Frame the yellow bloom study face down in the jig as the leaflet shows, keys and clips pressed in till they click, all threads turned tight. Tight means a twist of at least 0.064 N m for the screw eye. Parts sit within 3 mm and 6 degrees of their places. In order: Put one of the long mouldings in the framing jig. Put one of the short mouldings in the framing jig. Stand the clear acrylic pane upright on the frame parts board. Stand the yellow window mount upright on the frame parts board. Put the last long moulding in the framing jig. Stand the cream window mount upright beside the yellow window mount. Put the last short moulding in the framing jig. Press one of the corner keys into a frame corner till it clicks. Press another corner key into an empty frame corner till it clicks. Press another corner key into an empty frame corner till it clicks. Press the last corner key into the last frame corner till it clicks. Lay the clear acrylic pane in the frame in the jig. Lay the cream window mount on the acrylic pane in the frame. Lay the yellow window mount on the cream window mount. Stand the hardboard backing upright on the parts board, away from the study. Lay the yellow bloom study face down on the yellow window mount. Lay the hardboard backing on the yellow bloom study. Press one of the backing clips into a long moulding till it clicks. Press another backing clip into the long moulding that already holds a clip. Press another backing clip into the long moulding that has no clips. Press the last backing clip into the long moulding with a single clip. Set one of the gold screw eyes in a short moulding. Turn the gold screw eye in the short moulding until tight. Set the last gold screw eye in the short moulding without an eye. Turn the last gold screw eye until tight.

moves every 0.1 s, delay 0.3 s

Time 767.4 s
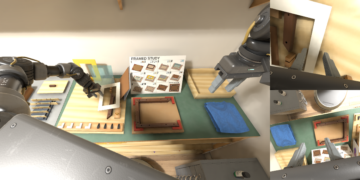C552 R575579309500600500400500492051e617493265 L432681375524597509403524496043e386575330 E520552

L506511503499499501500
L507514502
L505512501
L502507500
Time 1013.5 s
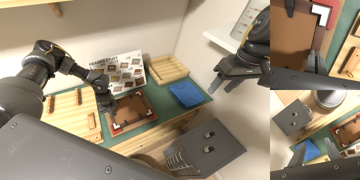C552 R575580310500600500400500492051e617494266 L459679335500600500408500461004e413569346 E520552

hold
hold
hold
hold
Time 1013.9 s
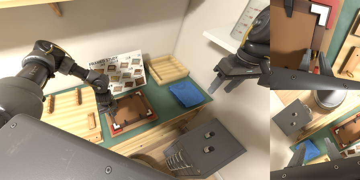C552 R575580309500600500400500492051e617494266 L459679335500600500408500461029e413570345 E520552

L501500499500488500500
L500500499500466500500e501503499
L500500500500449500500
L500499501500443500500
L500500500500442500500
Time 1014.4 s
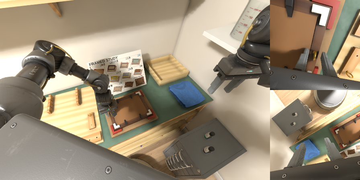C552 R575580310500600500400500492051e617494266 L459679335500600500410500456033e413570345 E520552

L500500500500441500500
L500500500500441500500e496506497
L500500500500441500500
L500500500500441500500
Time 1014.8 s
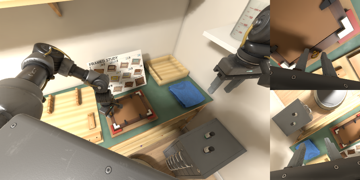C552 R575580309500600500400500492051e617494266 L459679335500600500464500407033e411572344 E520552

L500500500500442500500
L500500499500442500500e498504498
L500500500501441500500
L501500500500450500500
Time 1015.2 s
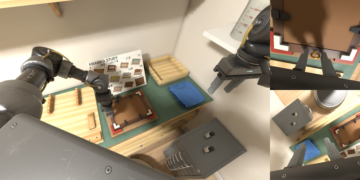C552 R575580309500600500400500492051e617494266 L459679335500600500545500411033e409575343 E520552

L500500500500465500500
L500500500500476500500
L500500500500480500500
L500500500500481500500
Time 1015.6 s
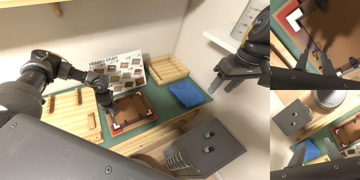C552 R575580309500600500400500492051e617494266 L459679335500600500595500468033e408577342 E520552

L500500500500481500500
L500500499500473500500
L500500499500458500500
L500499500500446500500e499504498
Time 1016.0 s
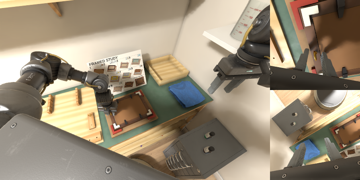C552 R575580309500600500400500492051e617494266 L459679335500600500600500499033e407578341 E520552

L500500500500443500500
L500500500500441500500
L500500500500442500500
L500500500500442500500e499504498
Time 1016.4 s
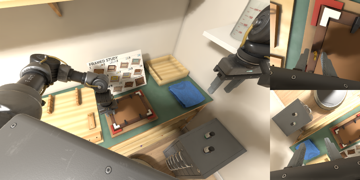C552 R575580309500600500400500492051e617494266 L459679335500600500587500550033e406580340 E520552

L500500500500442500500
L500500500500442500500
L500500500500441500500
L500500500500441500500
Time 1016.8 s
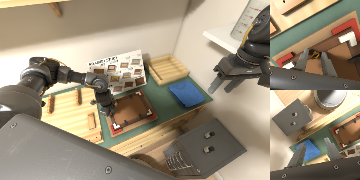C552 R575580309500600500400500492051e617494266 L459679335500600500523500597033e405582339 E520552

L500500499500442500500e499504498
L500500500500442500500
L500499500500442500500
L500500500500454500500
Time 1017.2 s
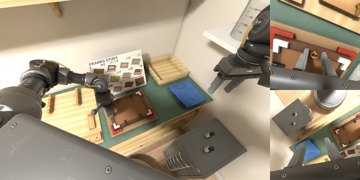C552 R575580309500600500400500492051e617494266 L459679335500600500444499583033e404585337 E520552

L500500499500476500500
hold
hold
L500500500500500500468
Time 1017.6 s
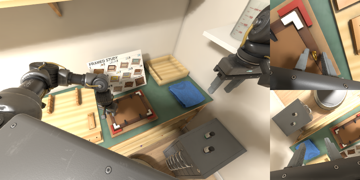C552 R575580309500600500400500492051e617494266 L459679335499600500402499522033e404587336 E520552

hold
hold
hold
hold
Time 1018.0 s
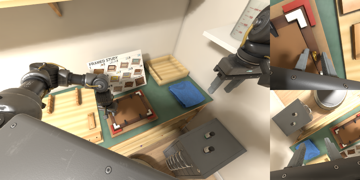C552 R575580309500600500400500492051e617494266 L459679335499600500401499515033e404587336 E520552

hold
L499500500500512500500
L499500500500534500500e501494503
L500500500500551500500
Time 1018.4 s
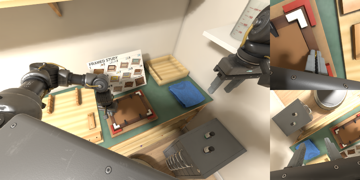C552 R575580310500600500400500492051e617494266 L459679335500600500401500515004e404587336 E520552

L500500500500559500500
L500500500500559500500
L500500500500558500500
L500500500500558500500e503493504
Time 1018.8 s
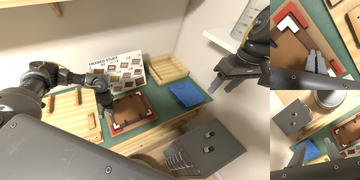C552 R575580310500600500400500492051e617494266 L459679335500600500415500552004e404586337 E520552

L500500500500559500500
L500500500500559500500
L500500500500559500500
L500500500500558500500e504493504
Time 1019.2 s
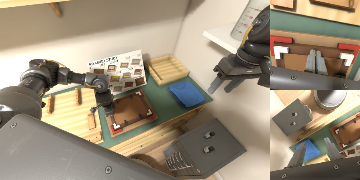C552 R575580309500600500400500492051e617494266 L459679335500600500481500598004e405584338 E520552

L500500499500559500500
L500500499500559500500
L500500499500559500500
L500500499500558500500e504493504
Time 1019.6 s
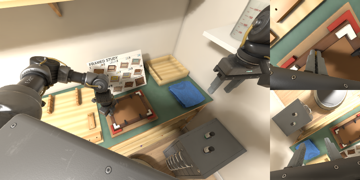C552 R575580309500600500400500492051e617494266 L459679335500600500559500581004e406581339 E520552

L499500499500559500500
L499500499500559500500
L499500499500559500500
L499500499500558501500e505492505
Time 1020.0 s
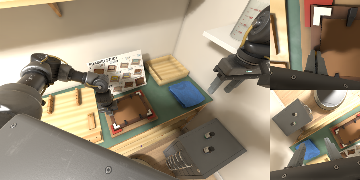C552 R575580309500600500400500492051e617494266 L460679335500600500599500512004e407579341 E520552

L499500499500558501500
L499500499500559500500
L499500499500560500500
L499500500500559500500e506492504
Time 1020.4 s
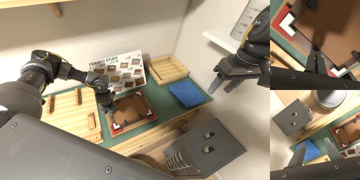C552 R575580309500600500400500492051e617494266 L460679335500600500576500436004e408577342 E520552

L499500500500558501500
L499500500500558501500
L499500500500559501500
L499500500500559500500
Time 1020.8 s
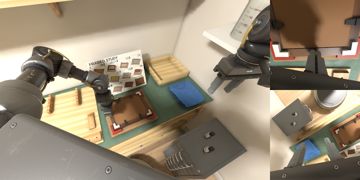C552 R575580309500600500400500492051e617494266 L460679335500600500504500400004e410574343 E520552

L499500500500559500500e507491504
L499500500500546500500
L499500500500525501500
hold
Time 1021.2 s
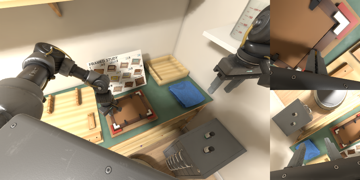C552 R575580309500600500400500492051e617494266 L460679335500600500430500429004e412571345 E520552

hold
hold
L499500500500500500529
hold
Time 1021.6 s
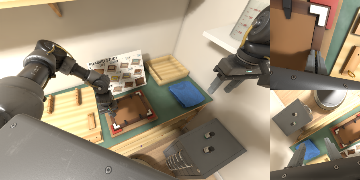C552 R575580309500600500400500492051e617494266 L459680335500600500407500464004e414569346 E520552

hold
hold
L500499500500496500500
L500499500500477500500
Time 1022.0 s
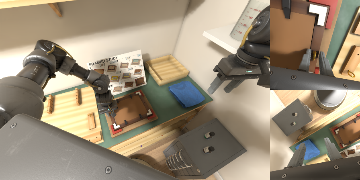C552 R575580309500600500400500492051e617494266 L459680335500600500407500464029e414569346 E520552

L500500500500456500500
L500500500500444500500
L500500500500442500500
L500500500500441500500e496506497
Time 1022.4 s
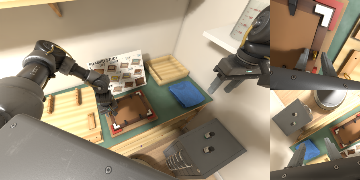C552 R575580309500600500400500492051e617494266 L459679335500600500416500446033e413570346 E520552

L500500500501441500500
L500500500501441500500
L500500499500441500500
L500500500500442500500
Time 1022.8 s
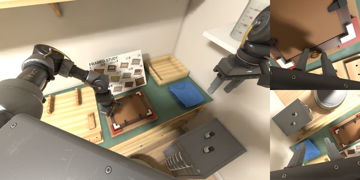C552 R575580309500600500400500492051e617494266 L460679335500600500481500402033e411573344 E520552

L500500500500442500500e497505498
L500500500500442500500
L501500500500442500500
L500500500500441500500
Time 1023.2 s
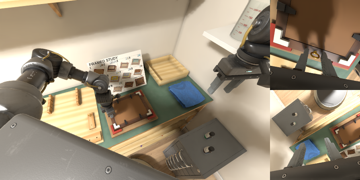C552 R575580309500600500400500492051e617494266 L459680335500600500559500419033e409576342 E520552

L500500500500442500500e497505497
L499500500500442500500
L500500500500441500500
L500500500500442500500
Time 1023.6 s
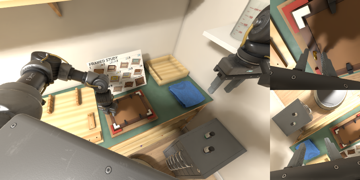C552 R575580310500600500400500492051e617494266 L459679335500600500599500488033e407578341 E520552

L500500499500444500500e499504498
L500500500500457500500
L501500500500471500500
L500500500500478500500
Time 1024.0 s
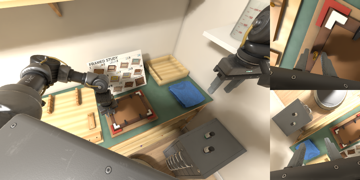C552 R575580309500600500400500492051e617494266 L459679335500600500577500564033e406581339 E520552

L500499500500480500500
L500500500500481500500
L500500500500479500500
L500500500500466500500
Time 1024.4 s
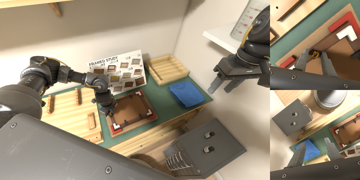C552 R575580309500600500400500492051e617494266 L459679335500600500544500590033e405582339 E520552

L500500499500452500500
L500500499500444500500e499504498
L500500500500442500500
L500499500500441500500
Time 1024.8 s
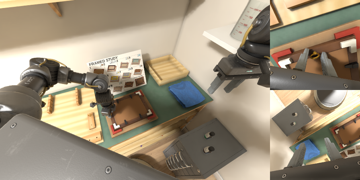C552 R575580309500600500400500492051e617494266 L459679335500600500505500600033e405583338 E520552

L500500500500441500500
L500500500500442500500
L500500500500445500500e499503498
L500500500500464500500
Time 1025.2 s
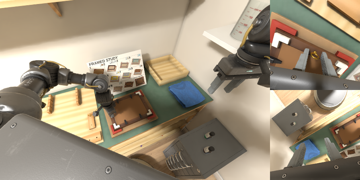C552 R575580309500600500400500492051e617494266 L459679335500600500431500573033e404585337 E520552

hold
hold
L500499500500500500468
hold
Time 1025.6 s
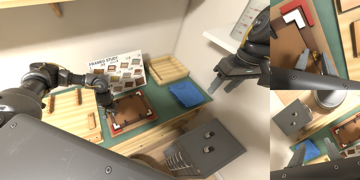C552 R575580309500600500400500492051e617494266 L459680335500600500402500519033e404587336 E520552

L500500500
hold
hold
hold
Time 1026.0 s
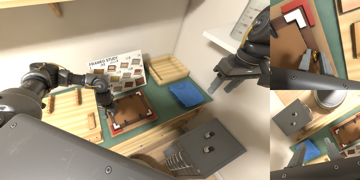C552 R575580309500600500400500492051e617494266 L459679335500600500402500519016e404587336 E520552

L499500500500504500500
L499500500500523500500
L499500500500543500500
L499500500500555500500
